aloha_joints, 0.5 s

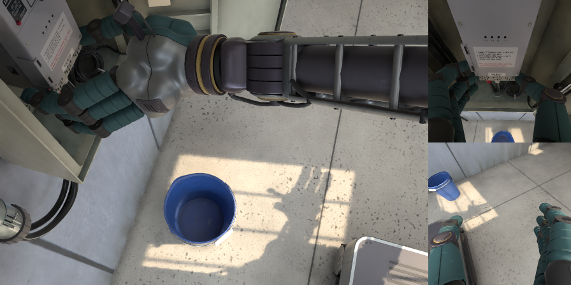R joints 59 93 33 90 -2 15 -27, 616 -63 500, 29 76 -58, 89 -44 -13, 202, tips 0 -119 232, 37 116 235, 0 116 235, -37 116 235. L joints 84 1 15 114 46 -32 50, 206 1042 1242, -1 93 -37, 100 1 0, 98, tips 0 57 233, 37 -88 235, 0 -69 235, -37 -77 235. Torso joints 69. Camera -98 719 1822, 37 10 -92, 28 -96 1
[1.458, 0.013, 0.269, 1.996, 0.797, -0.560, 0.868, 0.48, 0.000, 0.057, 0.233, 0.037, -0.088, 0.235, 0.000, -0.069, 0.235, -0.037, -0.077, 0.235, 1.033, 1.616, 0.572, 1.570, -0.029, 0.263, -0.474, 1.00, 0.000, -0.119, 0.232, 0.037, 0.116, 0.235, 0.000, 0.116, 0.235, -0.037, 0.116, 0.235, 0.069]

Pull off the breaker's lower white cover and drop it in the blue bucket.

[1.464, 0.010, 0.257, 1.998, 0.797, -0.559, 0.874, 0.41, 0.000, 0.027, 0.226, 0.037, -0.088, 0.235, 0.000, -0.048, 0.234, -0.037, -0.078, 0.235, 1.034, 1.615, 0.573, 1.574, -0.029, 0.261, -0.475, 1.00, 0.000, -0.119, 0.232, 0.037, 0.116, 0.235, 0.000, 0.116, 0.235, -0.037, 0.116, 0.235, 0.069]
